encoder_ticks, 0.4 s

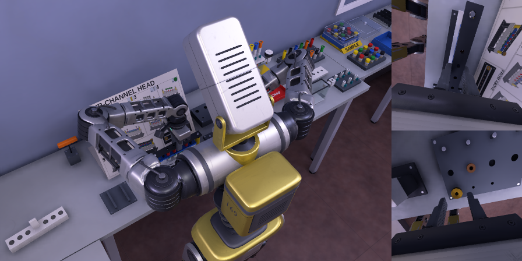R joints 87 49 -124 125 -115 62 -99, 305 -188 63, 0 0 -100, 3 -100 0, 43. L joints 90 16 -106 108 85 -75 4, 349 10 145, 0 0 -100, 100 3 0, 23. Torso joints 480. Base. Camera -383 428 1216, 54 -37 -76, -53 -84 3
3036,2607,638,3475,741,2759,925,43,3078,2234,841,3282,3016,1198,2098,23,480,0,0,2048

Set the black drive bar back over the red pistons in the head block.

3037,2608,639,3476,741,2759,925,43,3073,2232,839,3277,3015,1200,2096,0,481,0,0,2048
